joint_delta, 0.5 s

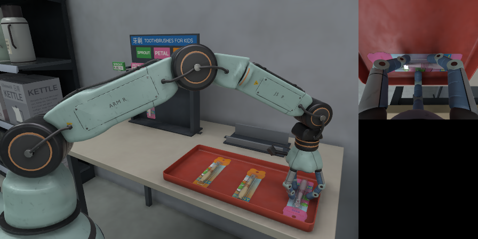R joints 46 54 57 10 61 -20, 431 -478 23, 1 0 -100, 87 -50 1, 41, tips 0 -28 147, 26 15 146, -24 14 147. Torso joints 159. Base. Camera -281 -535 493, 78 53 -34, 55 -83 -3

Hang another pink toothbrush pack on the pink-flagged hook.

R500501500500499500483t500510500i493496500m509495500
